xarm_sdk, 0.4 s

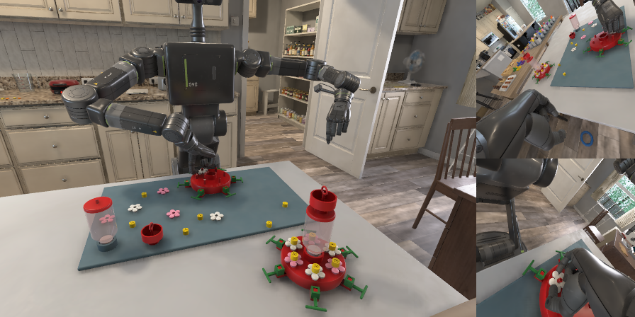R 322 -60 43, 0 0 -100, -46 89 0, 13, tips 17 27 106, 17 66 108, 6 44 68, -10 41 60, -21 40 54. L 412 413 164, 0 -1 -100, -70 71 -1, 16, tips 15 -25 125, 15 -69 125, 6 -43 74, -10 -41 65, -22 -39 60. Base. Camera 1160 -195 462, -87 29 -39, 31 95 2
right.set_servo_cartesian([321.7, -59.5, 42.7, -179.8, -0.2, -152.7])
right.set_gripper_position(118)
right.move_thumb(17.4, 26.8, 106.2)
right.move_index(17.2, 66.4, 108.1)
right.move_middle(6.2, 43.7, 67.9)
right.move_ring(-9.7, 40.8, 60.1)
right.move_little(-21.4, 40.3, 54.3)
left.set_servo_cartesian([412.1, 413.3, 164.3, -179.7, -0.2, -135.5])
left.set_gripper_position(143)
left.move_thumb(14.7, -24.9, 124.7)
left.move_index(15.0, -68.8, 125.2)
left.move_middle(6.4, -43.4, 74.3)
left.move_ring(-10.1, -40.7, 65.5)
left.move_little(-21.6, -39.3, 59.6)
base.move(0.0, 0.0, 0.0)

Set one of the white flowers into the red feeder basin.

right.set_servo_cartesian([321.7, -59.5, 42.6, -179.8, -0.2, -152.8])
right.set_gripper_position(144)
right.move_thumb(17.1, 24.4, 106.3)
right.move_index(17.2, 68.9, 108.3)
right.move_middle(6.2, 43.7, 68.0)
right.move_ring(-9.9, 41.0, 60.0)
right.move_little(-21.4, 40.3, 53.3)
left.set_servo_cartesian([412.0, 413.2, 164.4, -179.7, -0.1, -135.5])
left.set_gripper_position(142)
left.move_thumb(14.8, -24.9, 124.8)
left.move_index(14.4, -69.3, 125.2)
left.move_middle(6.3, -43.7, 73.9)
left.move_ring(-10.2, -40.8, 65.6)
left.move_little(-20.7, -39.3, 58.9)
base.move(-0.1, -0.1, 0.0)
